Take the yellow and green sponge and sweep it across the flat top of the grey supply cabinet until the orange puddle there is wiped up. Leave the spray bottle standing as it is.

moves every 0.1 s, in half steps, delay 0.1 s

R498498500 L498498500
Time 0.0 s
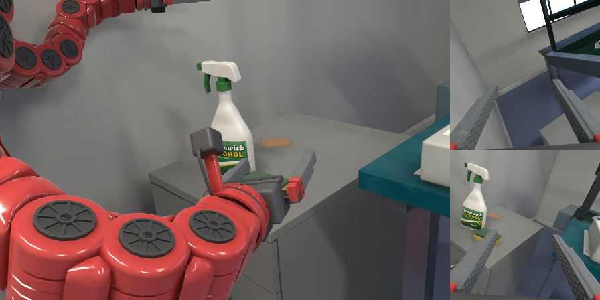C522 R513560381536507593592481466080e445536330 L487511551595507530528524407080e404532492

R498502500498502502500
R500506498495508505500
R510512502492516509500
R522514512490524512500e458496506
R538506534493530515500
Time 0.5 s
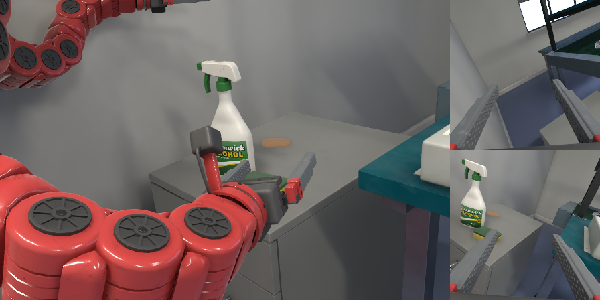C522 R514561381539510592591483463080e443535330 L487511551595507530528524407080e404532492

R552492559499534514500
R562476581510536514500
R569464597518536514500
R570460603523536517500
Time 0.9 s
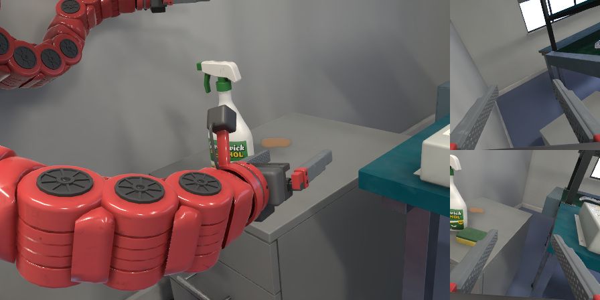C522 R522561389553515584585489448080e438536334 L487511551595507530528524407080e404532492

R570458605526536521500
R566462602526536525500
R561470597525534529500
R553482596522530533500
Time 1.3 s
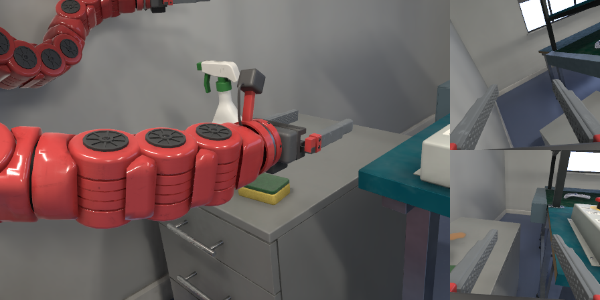C522 R534555407567512574573507432080e442537341 L487511551595507530528524407080e404532492

R548494589520530536500
R538506587517526538500
R533514582513526541500e580458550
R526526576508524542500e577464557
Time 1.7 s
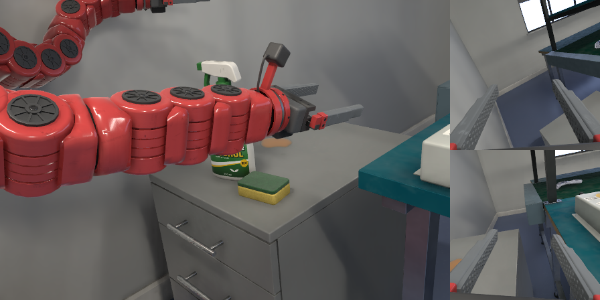C522 R543554422575517564558528424080e453533348 L487511551595507530528524407080e404532492

R518536575501522547500e573466565
R509546571497518548500e566472568
R500550565495516550500e560482570
R495552560493516549500e549492573
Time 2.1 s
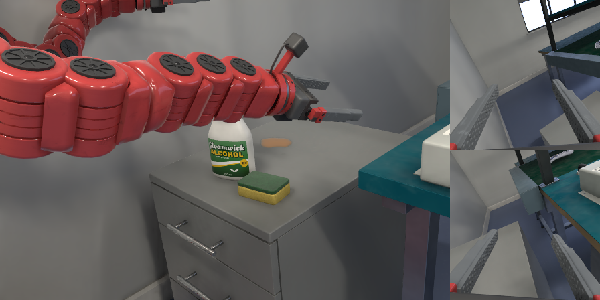C522 R547559435576534555539544419080e465528358 L487511551595507530528524407080e404532492

R490554553491514549500e540510577
R484556544489514549500e532522579
R480552539489512547500e532520579
R476552532487512546500
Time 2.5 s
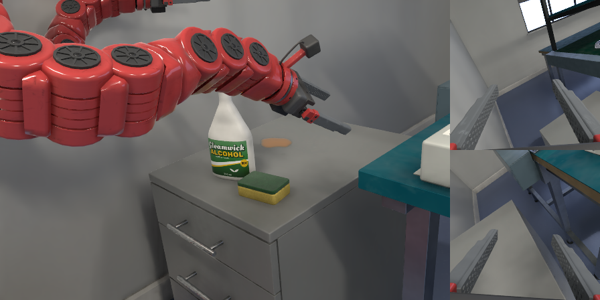C522 R547568444568556548519549415080e472528370 L487511551595507530528524407080e404532492

R475548526487512546500
R472548517485514546500
R471542511487514546500
R467540504487516546500
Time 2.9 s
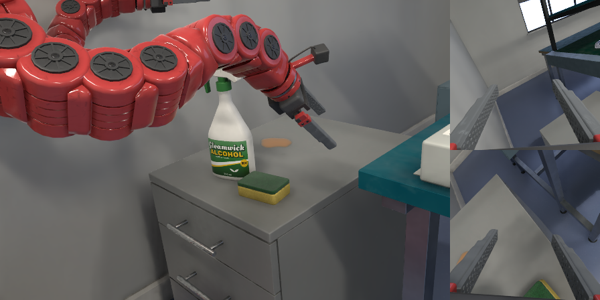C522 R543577449553575539501546411080e477530381 L487511551595507530528524407080e404532492

R465536500487516546500
R462532497487516544500
R460530494487518544500
R461524491489518545500
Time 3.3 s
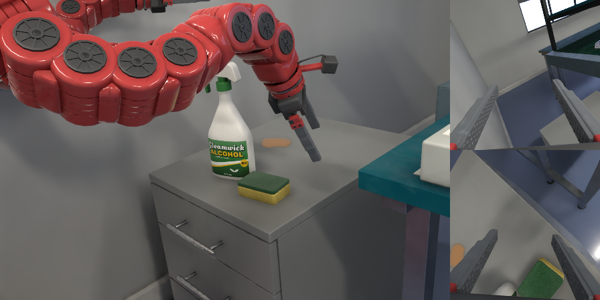C522 R537584449534589530481537409080e482529391 L487511551595507530528524407080e404532492

R456520487489520545500
R456512487491520545500
R454510487493520546500
R454508487495522546500
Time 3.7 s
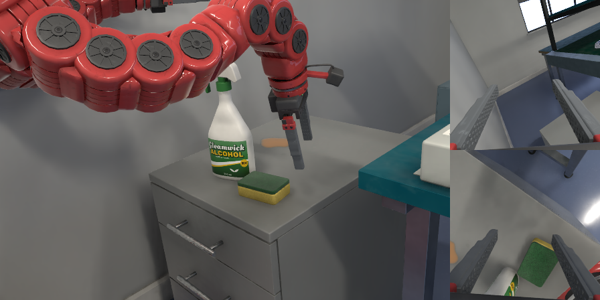C522 R531588448513597522463525410080e487527397 L487511551595507530528524407080e404532492

R454502487496522544500
R453498489496524542500
R451496489498522542500e528482505
R459490492499520536500e528474503
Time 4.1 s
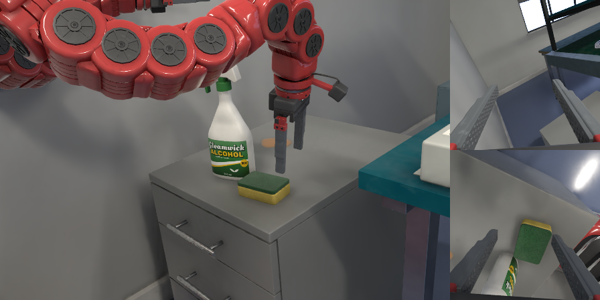C522 R523590446490598520447511416080e492525400 L487511551595507530528524407080e404532492

R469490494501516529500e522478500
R478492496501510518500e511484504 Le501500504
Re505494505
R494498497499502504500
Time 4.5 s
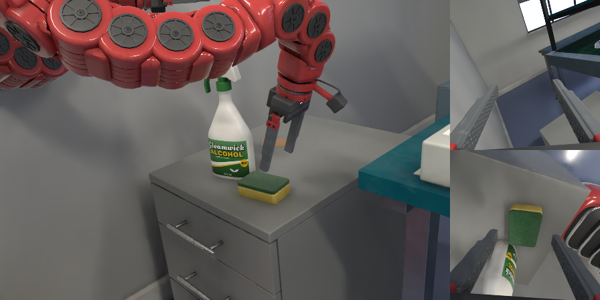C522 R517589445475594522438501422080e495522400 L487511551595507530528524407080e404532492

hold
R498498500
hold
hold
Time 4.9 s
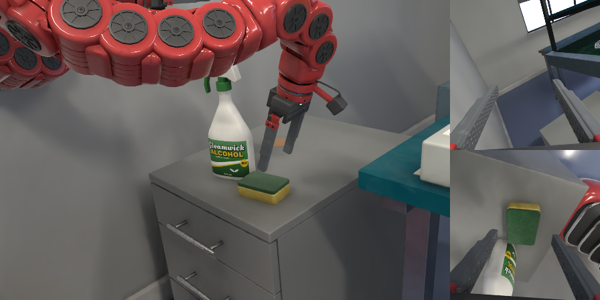C522 R517589444473594522437500422080e495522400 L487511551595507530528524407080e404532492

hold
R498496498
hold
hold
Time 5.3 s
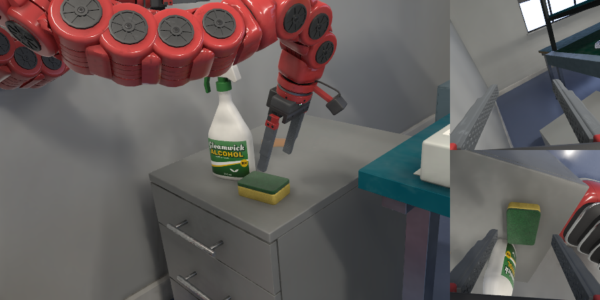C522 R517589445473594522437500422080e495522400 L487511551595507530528524407080e404532492

hold
R493506505
R488518510
R480534521
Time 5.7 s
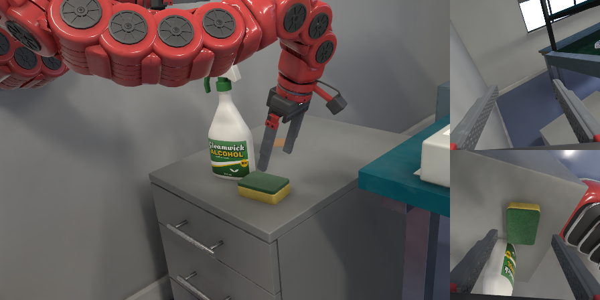C522 R517589444473594522437500422080e495522400 L487511551595507530528524407080e404532492

R474548528
R474554528
R477558522
R483554515
